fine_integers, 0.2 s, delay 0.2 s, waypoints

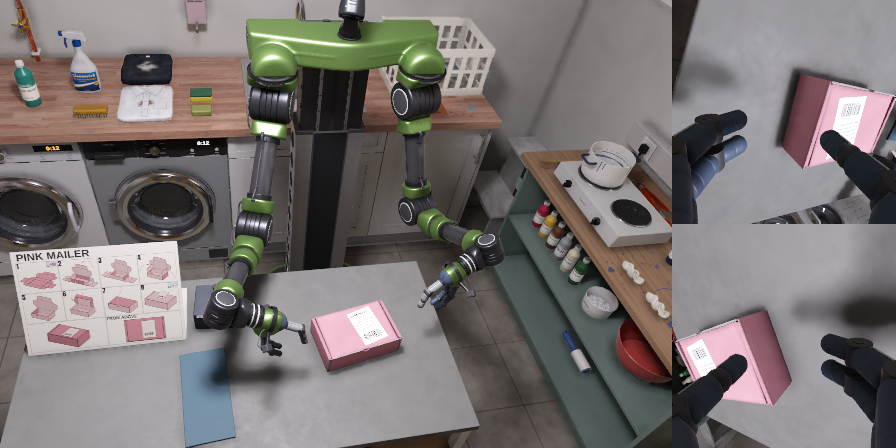R 656 -234 131, 7 50 -87, -8 -86 -50, 60, tips 0 -39 146, 12 38 147, -12 38 146. L 575 191 132, 17 -49 -85, 28 -81 52, 59, tips 0 38 146, 12 -38 147, -12 -38 147. Base. Camera 1407 -377 1354, -68 20 -70, 19 98 9
65584,-23438,13143,-26149,1282,-683,5953,0,-3884,14566,1151,3775,14671,-1152,3783,14650,57529,19078,13225,25610,4337,1183,5920,0,3847,14574,1151,-3782,14669,-1152,-3784,14687,0,0,0

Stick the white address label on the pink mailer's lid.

65676,-23828,13265,-26182,1342,-704,5985,0,-3913,14568,1152,3810,14675,-1151,3818,14653,57463,19148,13167,25602,4331,1179,5944,0,3876,14576,1152,-3780,14733,-1152,-3822,14690,1,13,3
